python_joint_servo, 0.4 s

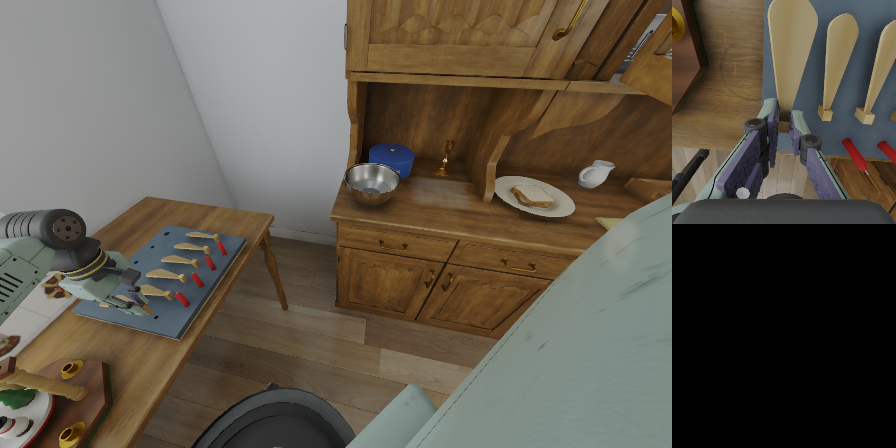R joints -72 97 87 99 83 92 105, 707 195 94, 0 -1 -100, 75 -66 0, 12. Torso joints 602. Base. Head -35 43. Camera 224 -47 596, 60 -42 -68, -57 -82 0
arm.servo_j([-1.252, 1.685, 1.517, 1.720, 1.444, 1.607, 1.826])
arm.gripper.move(0.012)
torso.move(0.602)
base.move(0.000, 0.000, 0.000)
head.move(-0.605, 0.750)

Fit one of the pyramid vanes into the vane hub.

arm.servo_j([-1.293, 1.790, 1.414, 1.602, 1.339, 1.717, 1.851])
arm.gripper.move(0.009)
